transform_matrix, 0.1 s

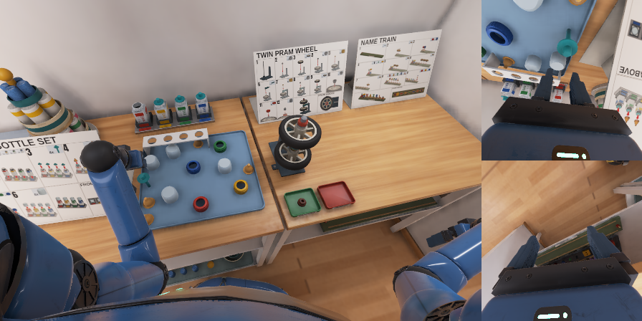R 366 -642 772, 0 0 -100, 0 100 0, 94. L 458 400 914, 47 17 -87, -34 94 0, 34. Base. Head 7 55. Camera 101 9 1509, 57 7 -82, 12 -99 0
right matrix: -1.000 0.000 0.000 0.366 0.000 1.000 0.000 -0.642 0.000 0.000 -1.000 0.772; gripper: 0.094
left matrix: -0.814 -0.338 0.473 0.458 -0.294 0.941 0.166 0.400 -0.501 -0.004 -0.866 0.914; gripper: 0.034
base: 0.000 0.000 0.000
head: 0.124 0.959

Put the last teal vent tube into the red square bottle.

right matrix: -1.000 0.000 0.000 0.367 0.000 1.000 0.000 -0.642 0.000 0.000 -1.000 0.772
left matrix: -0.815 -0.339 0.470 0.447 -0.295 0.941 0.166 0.398 -0.498 -0.003 -0.867 0.914
